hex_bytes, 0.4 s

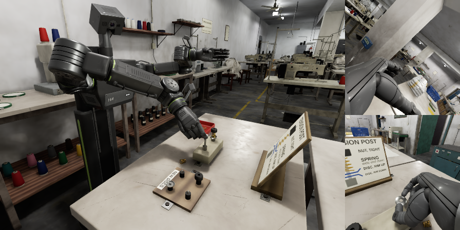R 105 262 517, 61 79 3, 9 -3 -100, 10, tips 15 23 91, 15 54 92, 5 36 56, -9 35 50, -18 34 45. L 207 10 850, 45 0 -89, -89 2 -45, 81, tips 13 10 103, 18 -89 104, 3 -90 105, -11 -90 102, -24 -88 86. Base. Camera 348, 0 34 94, 100 0 0

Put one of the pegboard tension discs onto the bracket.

7F47D38548167FD7E1FFF800800800800800800800800800800800800800800800800800800800800800000800800800800800800800800800800800800800800800800800800
